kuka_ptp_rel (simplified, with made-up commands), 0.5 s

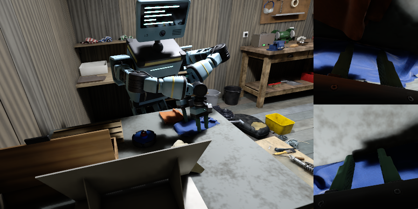R joints 122 6 -101 71 -94 76 62, 602 3 23, 18 1 -98, 7 -100 0, 40. L joints 135 10 -115 108 -103 68 -79, 484 4 21, 33 0 -94, 0 100 0, 40. Torso joints 360. Base. Camera 1261 -553 558, -83 38 -42, 44 89 -7

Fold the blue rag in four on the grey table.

R: PTP_REL {A1 -0.32, A2 -0.12, A3 -0.15, A4 -0.18, A5 -0.22, A6 -0.26, A7 0.03}
L: PTP_REL {A1 -0.27, A2 -0.15, A3 -0.17, A4 -0.18, A5 -0.28, A6 -0.13, A7 0.11}
